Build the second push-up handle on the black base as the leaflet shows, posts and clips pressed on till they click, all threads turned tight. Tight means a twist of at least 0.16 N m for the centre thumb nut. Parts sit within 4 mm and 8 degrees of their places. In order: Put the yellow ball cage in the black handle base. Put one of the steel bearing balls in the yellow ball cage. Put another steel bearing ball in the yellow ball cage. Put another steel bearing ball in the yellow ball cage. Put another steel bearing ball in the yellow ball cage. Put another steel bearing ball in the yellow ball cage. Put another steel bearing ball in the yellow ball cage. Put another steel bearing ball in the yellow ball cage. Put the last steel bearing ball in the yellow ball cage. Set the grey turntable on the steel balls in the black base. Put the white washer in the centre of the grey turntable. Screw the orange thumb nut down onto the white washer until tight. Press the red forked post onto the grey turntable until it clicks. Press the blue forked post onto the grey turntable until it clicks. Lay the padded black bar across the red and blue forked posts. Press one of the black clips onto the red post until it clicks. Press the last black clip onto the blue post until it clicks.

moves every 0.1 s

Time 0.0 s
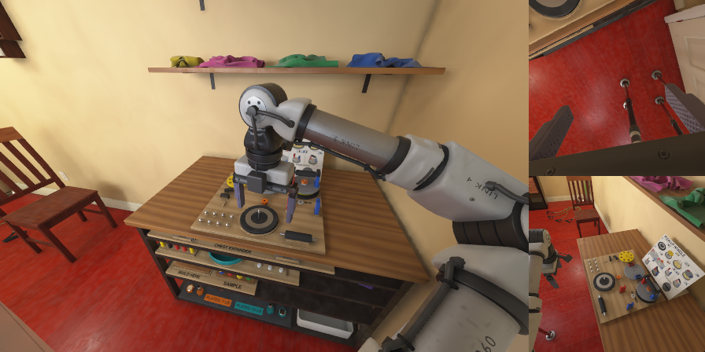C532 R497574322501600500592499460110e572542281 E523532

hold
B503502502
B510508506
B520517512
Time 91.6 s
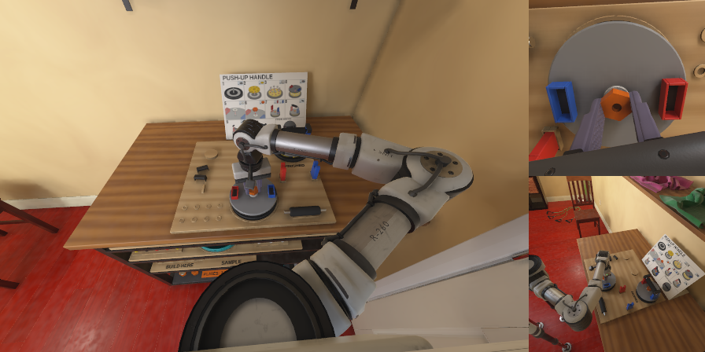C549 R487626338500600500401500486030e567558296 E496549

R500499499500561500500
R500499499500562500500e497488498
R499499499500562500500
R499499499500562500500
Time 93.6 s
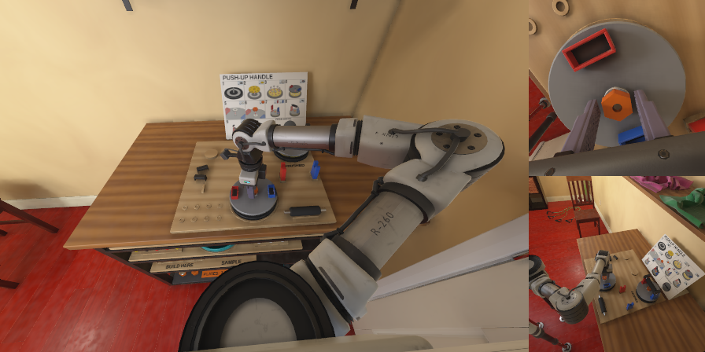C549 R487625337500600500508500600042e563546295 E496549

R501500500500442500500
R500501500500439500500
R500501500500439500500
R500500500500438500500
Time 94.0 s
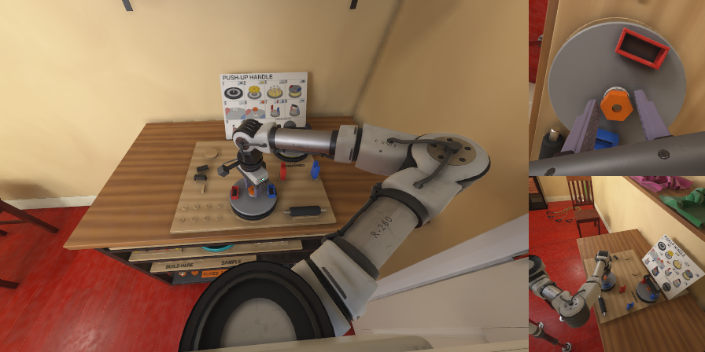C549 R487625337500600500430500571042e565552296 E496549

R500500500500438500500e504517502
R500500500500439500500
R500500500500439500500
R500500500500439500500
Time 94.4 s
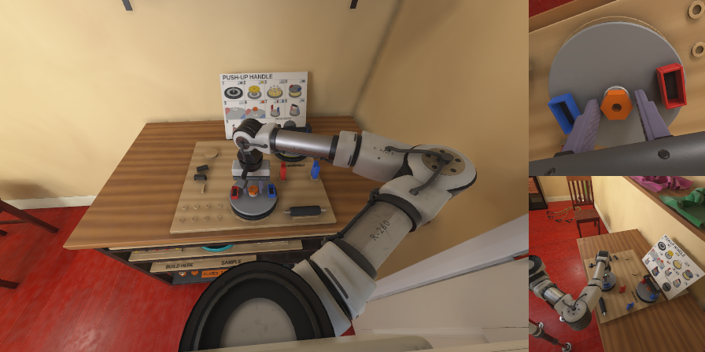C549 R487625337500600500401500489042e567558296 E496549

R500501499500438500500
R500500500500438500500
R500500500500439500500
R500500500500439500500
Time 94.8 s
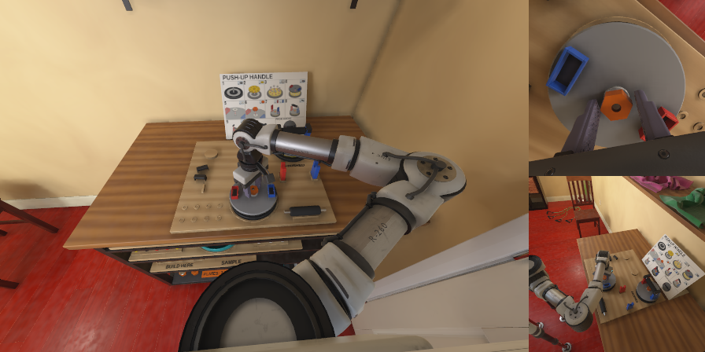C549 R487625337500600500446500416042e567563297 E496549

R500500500500438500500
R500500500500438500500
R500500500500439500500
R500500500500439500500e500513502
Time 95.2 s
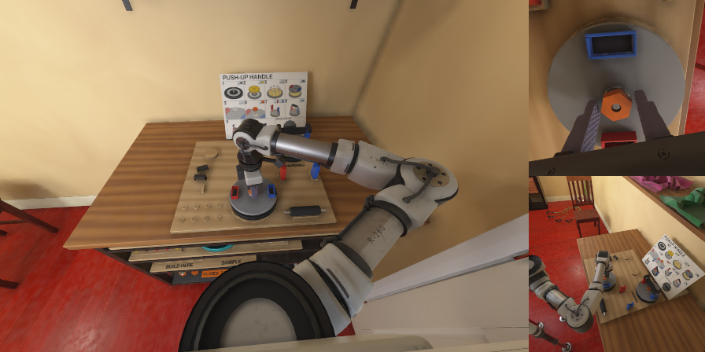C549 R487625337500600500533500405042e568567297 E496549

R500500500500439500500
R500501499500438500500
R500501500500438500500
R500500500500439500500
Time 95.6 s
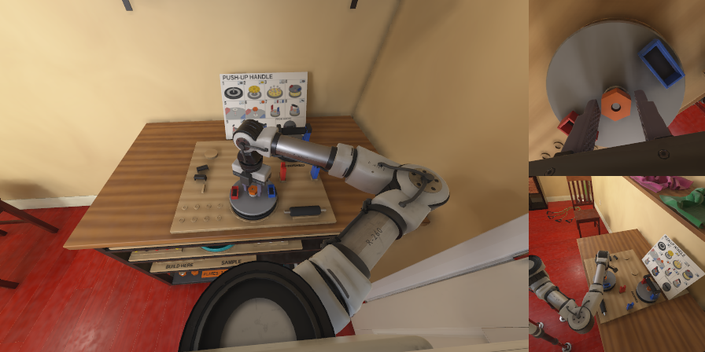C549 R487625337500600500594500467042e568571298 E496549

R500500500499446500500
R500500500500454500460
R500500500500471500460
R500500500500488500460
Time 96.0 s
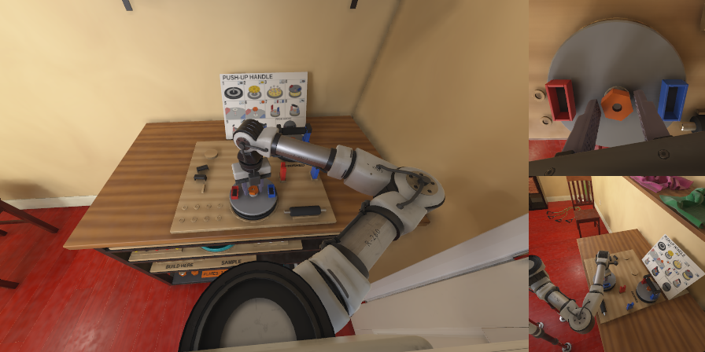C549 R487625337500600500595500531034e568573298 E496549

R500500500500498500466
R499500500500502500500
R500500500500521500500
R500500500500544500500
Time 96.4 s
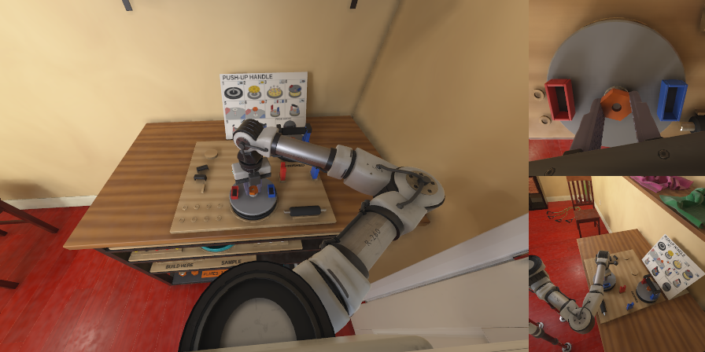C549 R487625337500600500598500522030e568573298 E496549

R500500500500558500500e499495500
R500500500500561500500
R500500500500561500500
R500500500500561500500
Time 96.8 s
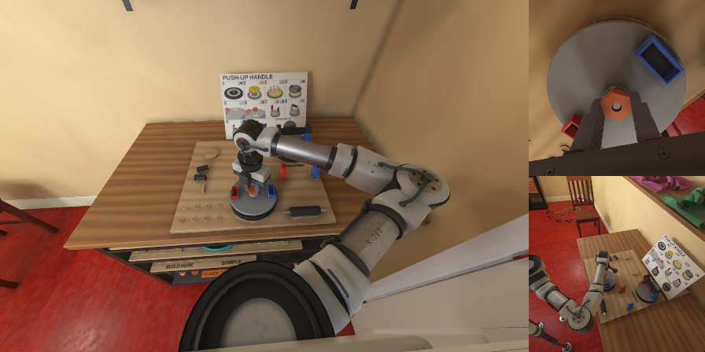C549 R487626337500600500580500440030e568570298 E496549

R500500500500562500500
R500500500499562500500
R501500500499562500500e500494499
R501500499500561500500
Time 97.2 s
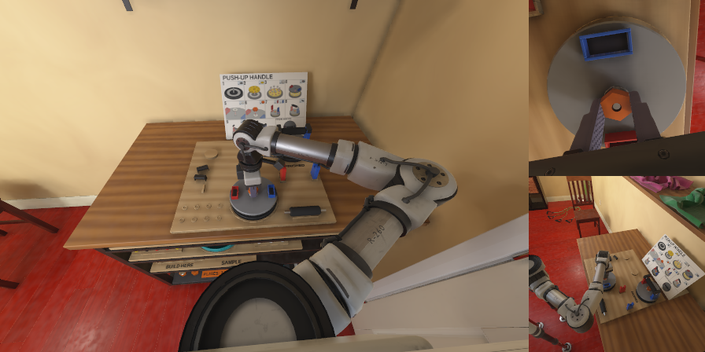C549 R487626338500600500503500400030e568566297 E496549

R501500499499561500500
R500500499499562500500
R500499499500562500500
R500499499499562500500
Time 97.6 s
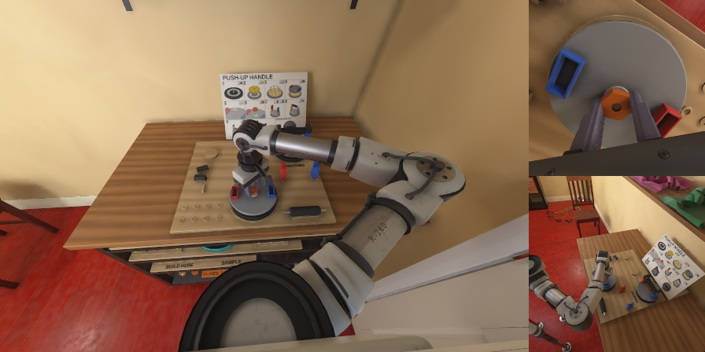C549 R487626338500600501424500435030e567562297 E496549

R500499499499561500500e500490498
R500499499500561500500
R500499499500562500500
R500499499500562501500
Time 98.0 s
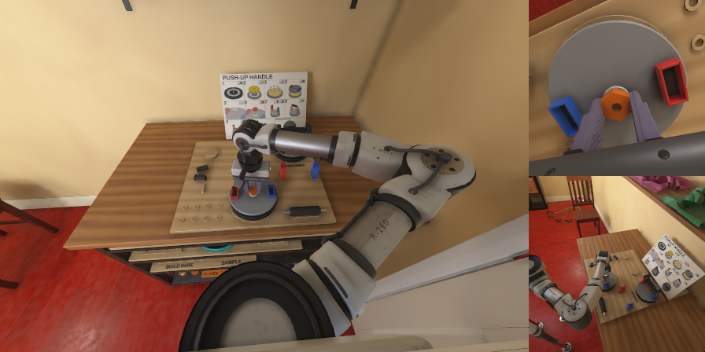C549 R487626338500600500402500519030e566557296 E496549

R500499499500561501500e497489498
R499499499500561500500
R499499499500562501500
R499499499500561501500
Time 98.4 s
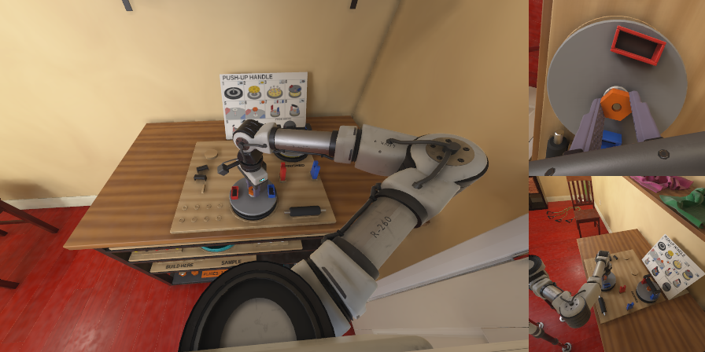C549 R487626337500600500454500589030e565551295 E496549

R499499500500555500500e496487498
R499499500500546500500
R499499500501529500500
R499499500501512500500
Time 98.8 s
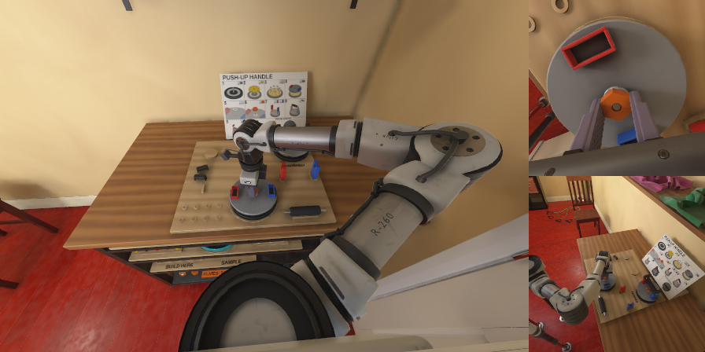C549 R487626337500600500517500599030e563546295 E496549

hold
hold
R499499500501499500512
hold
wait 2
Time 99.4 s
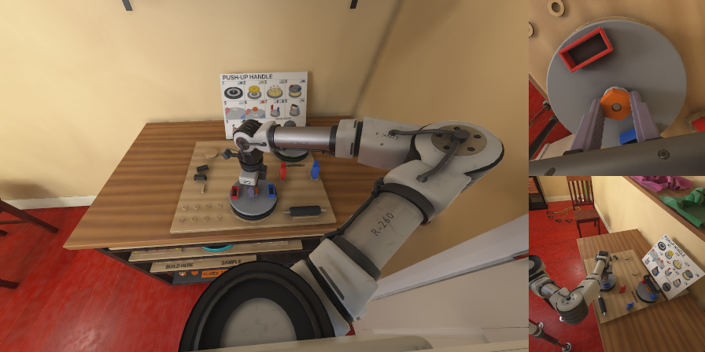C549 R487626337500600500519500598031e563546294 E496549

hold
hold
R500500501500491500500
R500500500500470500500
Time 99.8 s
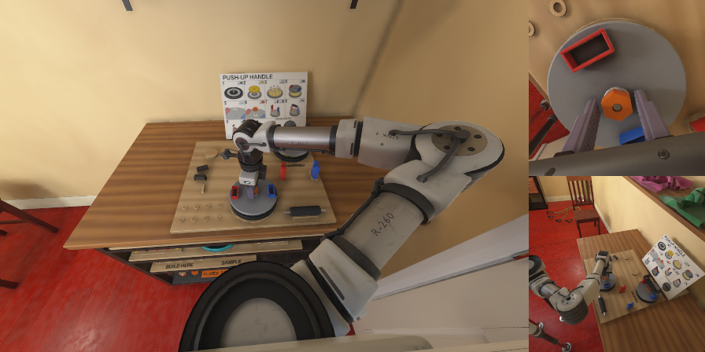C549 R487626337500600500514500599042e564546295 E496549

R500500500500452500500
R500500500500445500500
R500500500500444500500e504517503
R500500500500444500500
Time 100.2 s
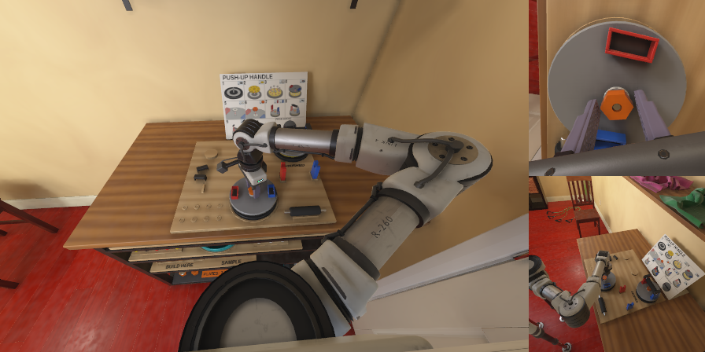C549 R487625337500600500443500582042e565552295 E496549

R500500500500444500500
R500501500500444500500
R500501500500444500500
R500500500500443500500
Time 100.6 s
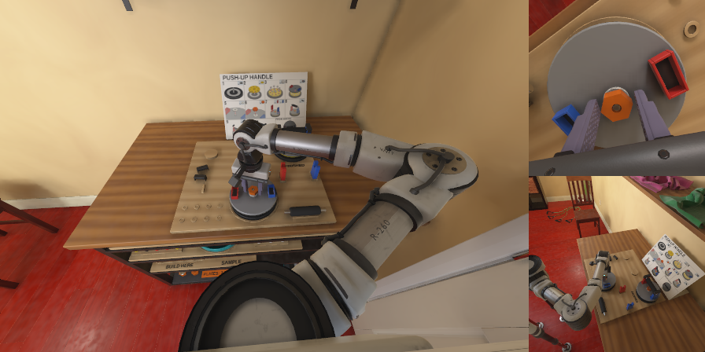C549 R487626337500600500401500515042e567557296 E496549

R500500500500443500500
R500500500500444500500
R500500500500444500500
R500500500500444500500e503513501
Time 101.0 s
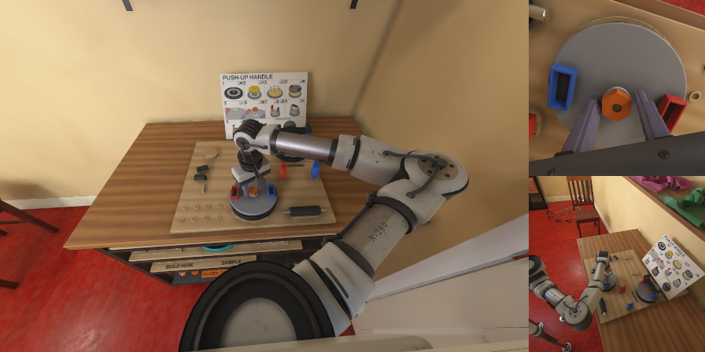C549 R487626337500600500422500437042e567562297 E496549

R500500500500444500500
R500500499500443500500
R500500500500443500500
R500500500500444500500
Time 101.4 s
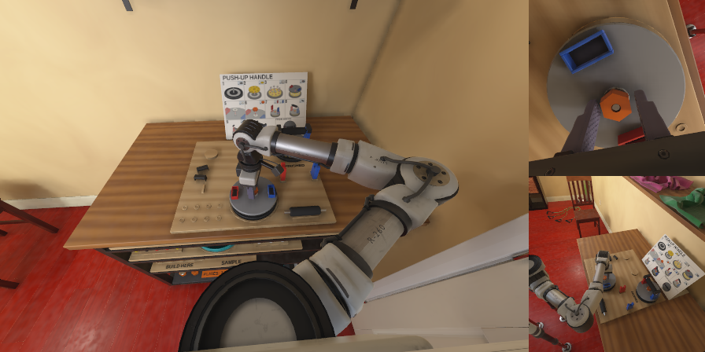C549 R487626337500600500493500400042e568566297 E496549

R500500500500444501500
R500500500500444501500
R500500500500444500500
R500501500500443500500
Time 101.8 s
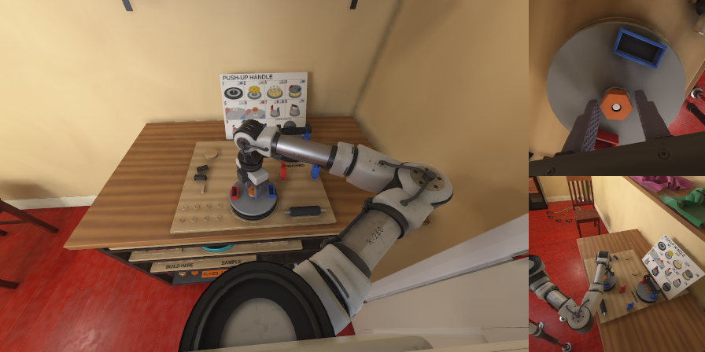C549 R487626337500600500568500427042e568569298 E496549

R500501500500443500500
R500500500500444500500
R500500500500446500500e500508501
R500500500500452500500
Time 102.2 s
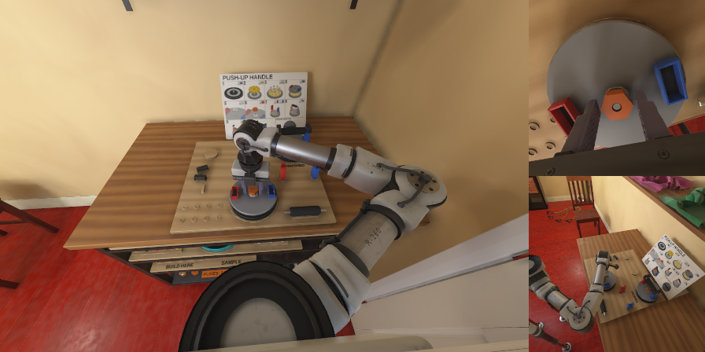C549 R487626337500600500600500499042e568572298 E496549

R500500500500463500460
R500499500500480500460
R500500500500494500460
hold
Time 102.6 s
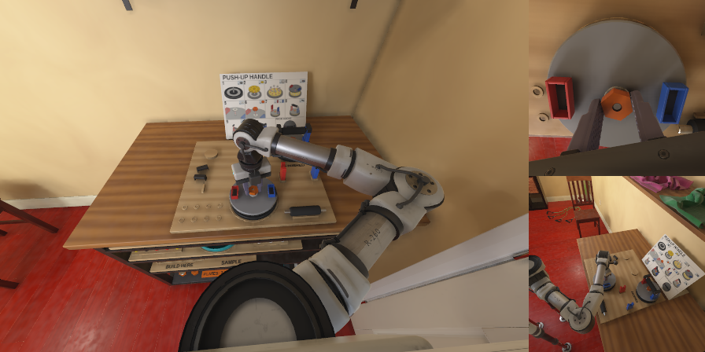C549 R487625337500600500594500533031e568573298 E496549

R500501499500500500490
R500501499500500500490
R500501499500509500490
R500501500500530500500
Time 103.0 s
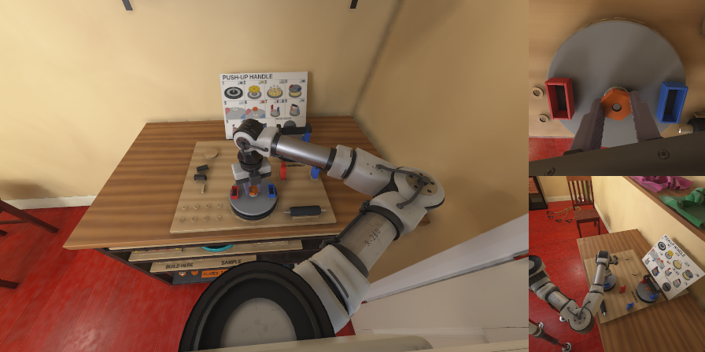C549 R487625337500600500596500529030e568573298 E496549

R500501500500549500500
R500501500500557500500e499495500
R500501500500557500500
R500501500500557500500
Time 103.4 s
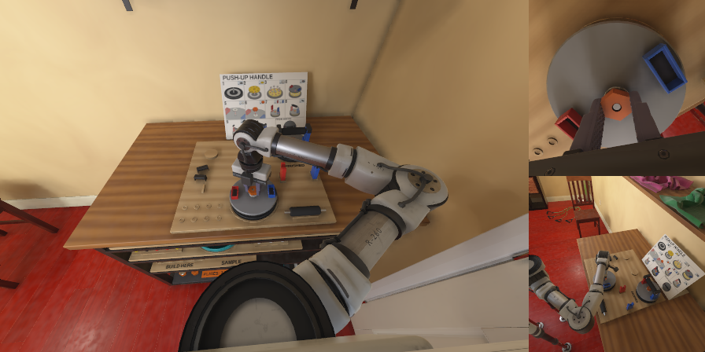C549 R487626337500600500589500455030e568571298 E496549

R500500500500557500500
R500500500500557500500
R500500499500557500500e500495499
R500500499499558500500
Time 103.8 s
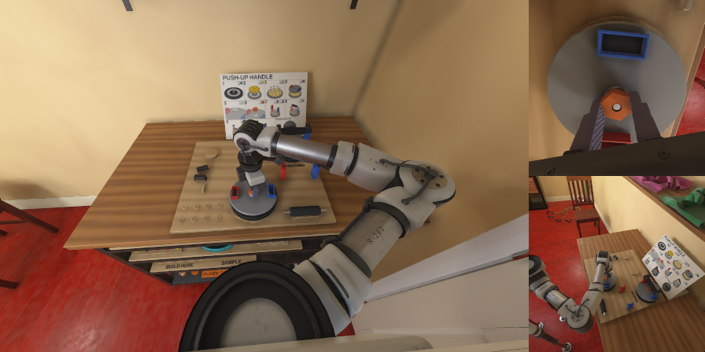C549 R487626337500600501527501404030e568568297 E496549

R500500499499558500500
R500500499500557500500
R500500499499557500500
R500500499499557500500
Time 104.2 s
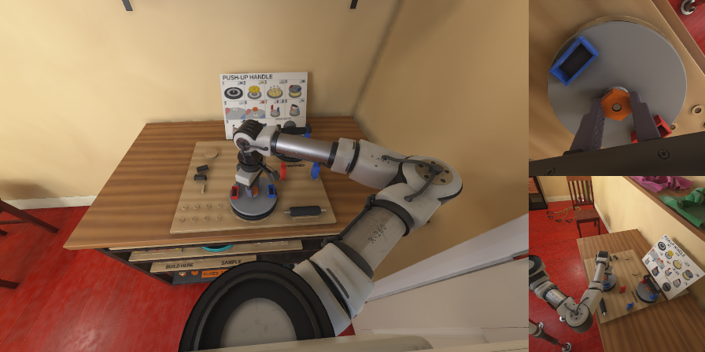C549 R487626337500600500446500416030e568564297 E496549

R500500499499557500500e499491499
R500500499499557500500
R500500499499558500500
R500500499499558500500e499491499
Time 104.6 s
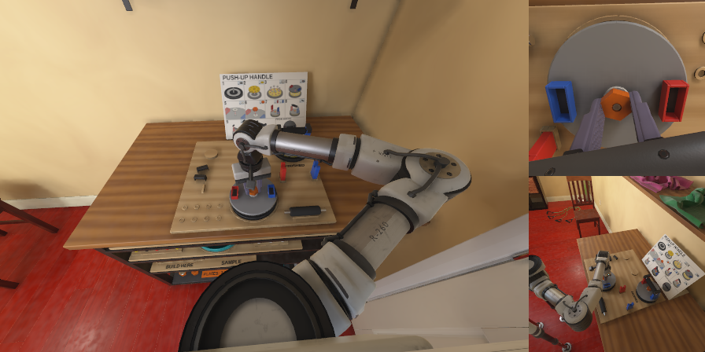C549 R487626337500600500401500483030e567559296 E496549

R500500499499555500500
R500500499500549500500
R500500499500541500500
R500500499500534501500
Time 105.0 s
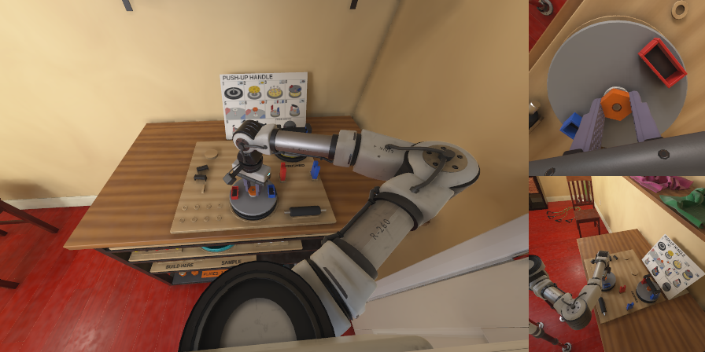C549 R487626337500600500415500552030e566555296 E496549

R499500499500527501500
R499500500500521500500
R499500500500514501500
R499500500500507501500
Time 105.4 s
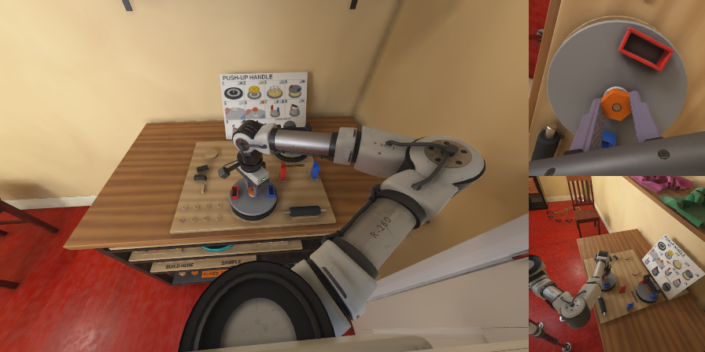C549 R487626337500600500435500576030e566553296 E496549

hold
hold
R499500500500501501512
hold
hold
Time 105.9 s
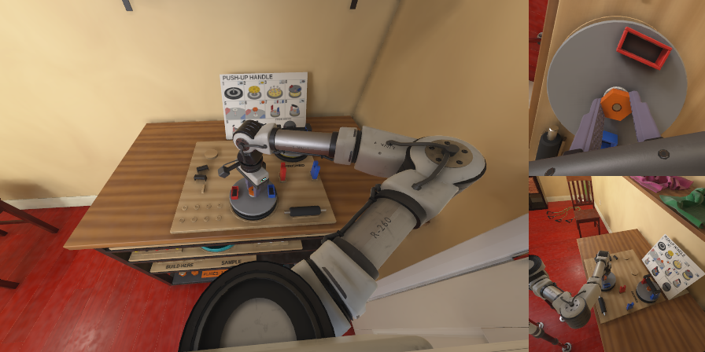C549 R487626337500600500436500577036e565553296 E496549

hold
R500495500500500500500
R501485500
R506479505500495500492
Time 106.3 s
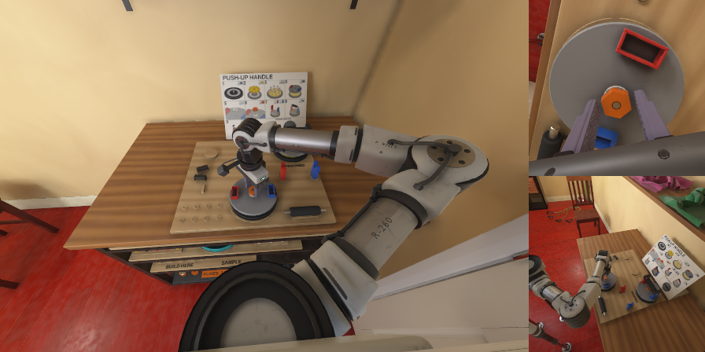C549 R487623337500600500436500577042e566552295 E496549

R519483518500482500500e507505493
R532491530499470500500
R538496536499464500500
R539498537500462500500
